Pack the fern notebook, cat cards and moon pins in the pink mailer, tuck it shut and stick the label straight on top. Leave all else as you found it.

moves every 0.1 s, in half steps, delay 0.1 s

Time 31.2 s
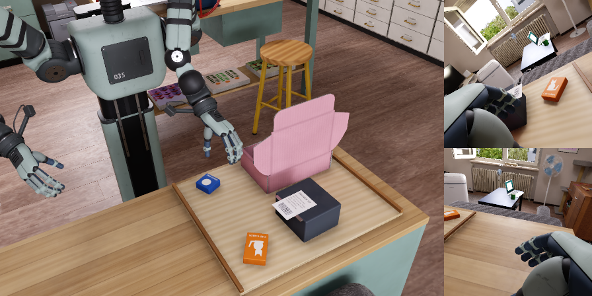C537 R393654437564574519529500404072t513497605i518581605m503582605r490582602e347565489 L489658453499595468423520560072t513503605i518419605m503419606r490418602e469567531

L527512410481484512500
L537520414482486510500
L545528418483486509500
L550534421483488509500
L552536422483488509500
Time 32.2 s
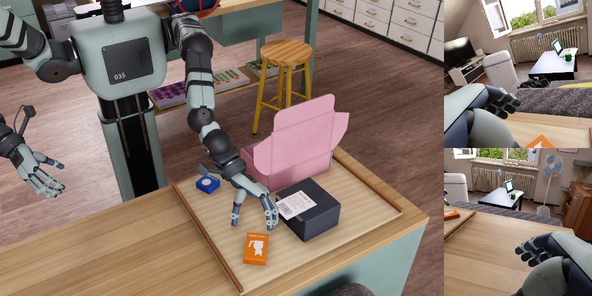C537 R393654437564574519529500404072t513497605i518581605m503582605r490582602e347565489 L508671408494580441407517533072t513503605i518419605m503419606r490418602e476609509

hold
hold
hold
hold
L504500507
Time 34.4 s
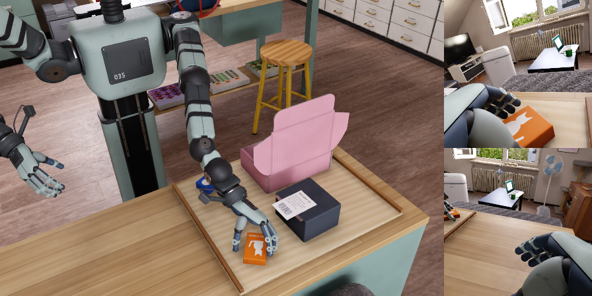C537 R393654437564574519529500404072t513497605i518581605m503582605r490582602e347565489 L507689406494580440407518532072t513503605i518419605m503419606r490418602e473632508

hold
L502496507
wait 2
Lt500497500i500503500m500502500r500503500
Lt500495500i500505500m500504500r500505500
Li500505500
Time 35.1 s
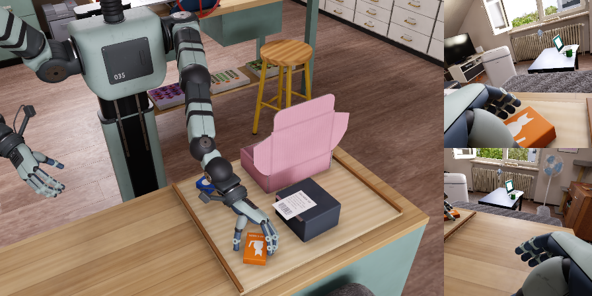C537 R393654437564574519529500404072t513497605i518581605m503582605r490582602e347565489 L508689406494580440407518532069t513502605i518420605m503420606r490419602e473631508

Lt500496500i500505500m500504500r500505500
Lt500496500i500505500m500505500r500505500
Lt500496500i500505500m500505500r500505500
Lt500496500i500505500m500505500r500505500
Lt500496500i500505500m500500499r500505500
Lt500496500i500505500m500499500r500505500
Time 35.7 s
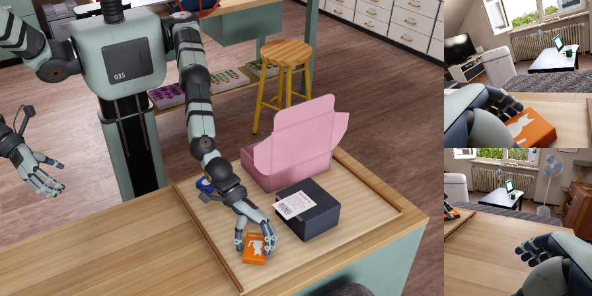C537 R393654437564574519529500404072t513497605i518581605m503582605r490582602e347565489 L508689406495580440407518532053t513494605i517430605m503427606r490429602e473631508

Lt500496500i500505500m500498500r500505500
Lt500496500i500505500r499500500
Lt500496500i500502500r500499500
Lt500495500i500502500m500502500r500501500
Lt500489499i500506499m500504499
Lt501484498i500509499m500505499r500502500
Li500510499r500502500
Lt501484498i500512498m500504500r500503500
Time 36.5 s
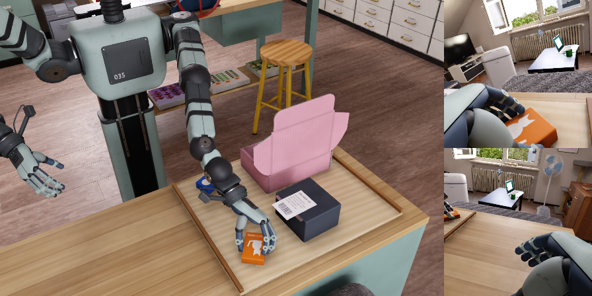C537 R393654437564574519529500404072t513497605i518581605m503582605r490582602e347565489 L508689406495580440407518532046t513489605i518433605m503428605r490432602e473631508

Li500513498
Lm500504500
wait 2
L496472504
L490446504
L485436516497502500500t499483497i499505500m501508499r500504499
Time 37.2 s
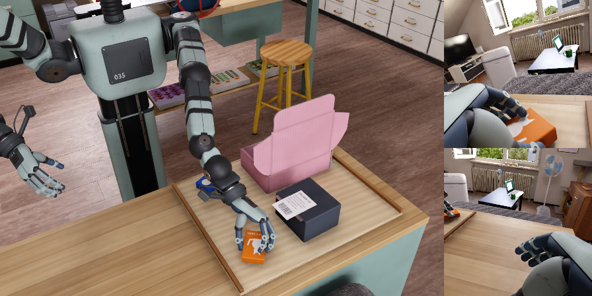C537 R393654437564574519529500404072t513497605i518581605m503582605r490582602e347565489 L507685406495580440407518532040t514487605i518442604m503428605r489431603e473629507

L477444536500506500500i499500501m501510499r501505499
L470454557500510500500e527392521
L462464572500512500500e530400529
L456470585500514500500
L451470592501516501500
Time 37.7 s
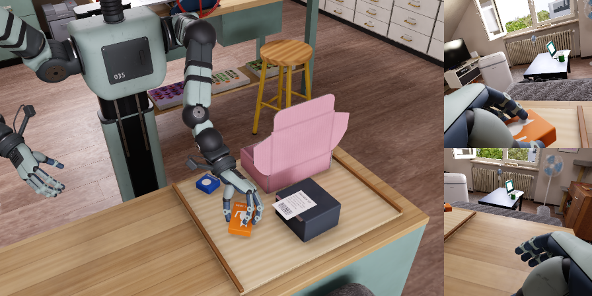C537 R393654437564574520529500404072t513497605i518581605m503582605r490582602e347565489 L499673418490580440410518539038t514486605i517444605m503428606r489431602e479601511

L453472596501518501500
L457472594500518500500
L470476593500520500500t497484497m501511498
L484480590501522501500
L502486585501524501500
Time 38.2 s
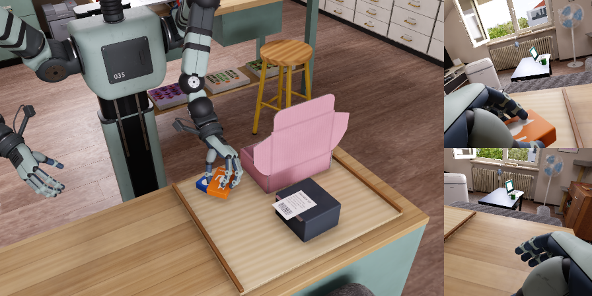C537 R393654437564574520529500404072t513497605i518581605m503582605r490582602e347565489 L488666443480579443418518554038t514486605i517444605m503428606r489431602e483579523

L518490580503526500500
L536494575501528499500
L551496571500530500500
L568502568500532500500
L582506564500536500500
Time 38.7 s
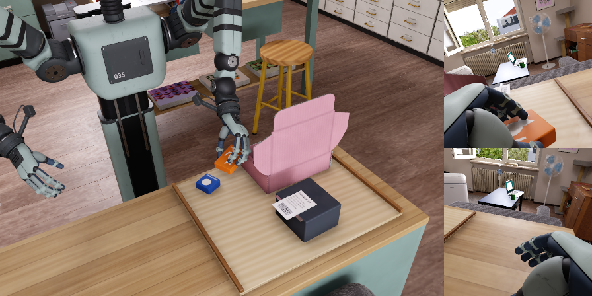C537 R393654437564574520529500404072t513497605i518581605m503582605r490582602e347565489 L495664463467580450433518573038t513486605i517444605m503428606r489431602e500572541

L594510561500538500500
L598512560500538500500
L596512558500538500500
L595512557500538500500
L568508542500526500500
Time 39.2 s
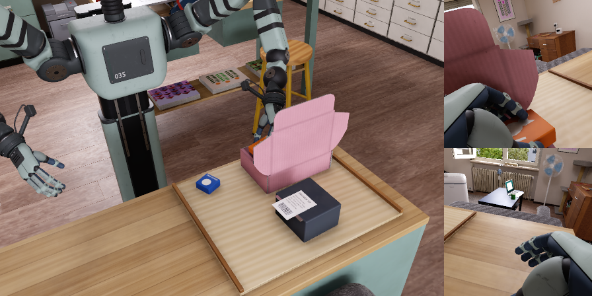C537 R393654438564574519529500404072t513497605i518581605m503582605r490582602e347565489 L519667479452580464462518591038t513486605i517444605m503428606r489431602e520582561

L529504522
hold
hold
hold
hold
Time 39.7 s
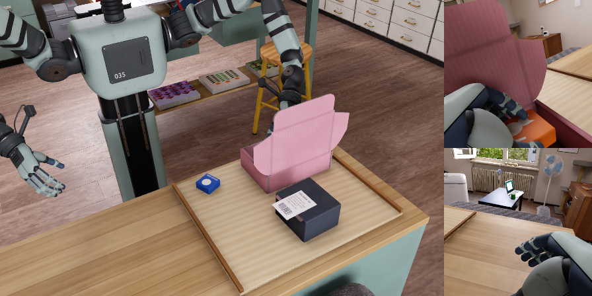C537 R393654437564574519529500404072t513497605i518581605m503582605r490582602e347565489 L526668483449580468469518593038t513486605i517444605m503428606r489431602e524586564

L500498500
L497498497
hold
L497500500
hold
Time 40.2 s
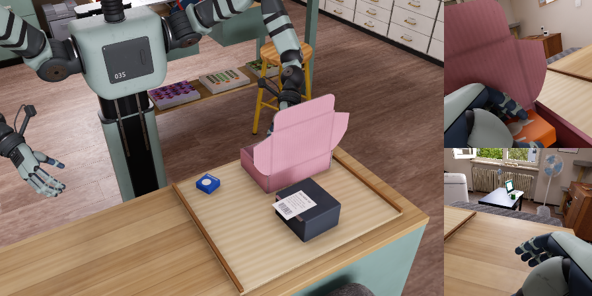C537 R393654437564574519529500404072t513497605i518581605m503582605r490582602e347565489 L525668482449580468469518593038t513486605i517444605m503428606r489431602e524586564

L499498501
L500500503
L513526504
L531558505
L533570503
L518560501
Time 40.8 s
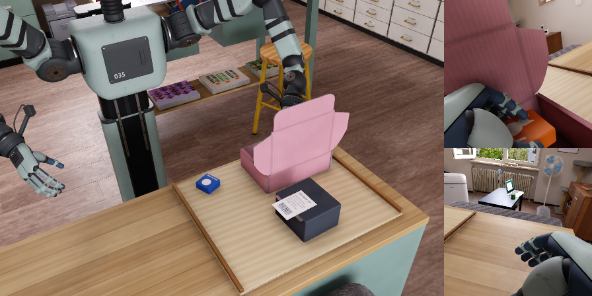C537 R393654438564574519529500404072t513497605i518581605m503582605r490582602e347565489 L528674482449580468469518593038t513486605i517444605m503428606r489431602e527592562

L506544500
L499528501
L497512503
Lt498484497i500498500
hold
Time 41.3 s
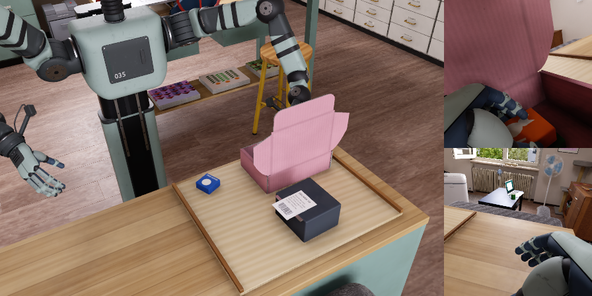C537 R393653438564574519529500404072t513497605i518581605m503582605r490582602e347565489 L531684482449579467469519593038t513487605i517444605m503428606r489431602e529601560

hold
R514510500496486499500m500499500r500499500 Lt498486498m501509498r501504500
R528520499491474497500t500501500i500499500 L496502502t499494499i500500501m500504499r500502500
R534526496491468497500t500508501i500495501m500497500 Lt500501500i500500501m500500501r500500499
R534526496491468497500t500500499i500501500m500499500 L496500502i500499500m500499500r500499500
